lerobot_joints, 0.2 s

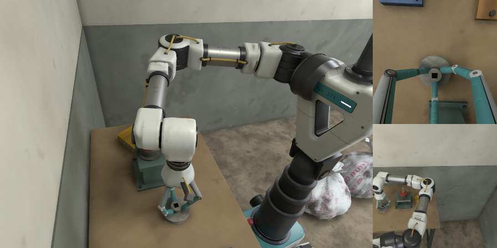R joints 98 31 -99 96 -89 82 -80, 513 -40 31, 0 0 -100, 82 -57 0, 28, tips 0 -21 198, 17 10 198, -18 10 198. Torso joints 292. Camera 665 283 648, -35 -69 -63, -91 41 6
{"j1.pos": 97.6, "j2.pos": 30.5, "j3.pos": -99.1, "j4.pos": 96.0, "j5.pos": -88.7, "j6.pos": 82.3, "j7.pos": -80.3, "grip.pos": 16, "thumb_x.pos": 0.0, "thumb_y.pos": -21.0, "thumb_z.pos": 198.4, "index_x.pos": 17.4, "index_y.pos": 10.1, "index_z.pos": 198.1, "middle_x.pos": -17.6, "middle_y.pos": 10.2, "middle_z.pos": 198.1, "t1.pos": 292.2}

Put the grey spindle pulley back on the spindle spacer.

{"j1.pos": 97.6, "j2.pos": 30.6, "j3.pos": -99.1, "j4.pos": 96.1, "j5.pos": -88.7, "j6.pos": 82.3, "j7.pos": -80.3, "grip.pos": 8, "thumb_x.pos": 0.0, "thumb_y.pos": -9.0, "thumb_z.pos": 195.4, "index_x.pos": 1.4, "index_y.pos": 1.1, "index_z.pos": 193.0, "middle_x.pos": -3.6, "middle_y.pos": 2.2, "middle_z.pos": 194.1, "t1.pos": 292.2}
